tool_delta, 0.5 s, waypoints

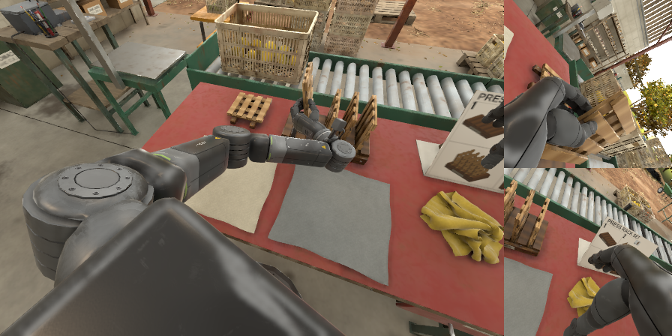R 394 236 222, 0 100 0, 60 0 80, 96, tips 15 -12 123, 21 106 124, 4 106 125, -13 107 122, -28 104 102. L 183 406 553, 24 -13 96, 96 -13 -26, 9, tips 15 -42 123, 19 -67 125, 4 -66 125, -13 -64 121, -27 -63 109. Base. Head 37 54. Camera 1419, -1 82 57, 100 1 0

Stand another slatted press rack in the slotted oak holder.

R499500500 L463542491500504525491t502463477i502525490m501510496r501504499l500499500 B500500500
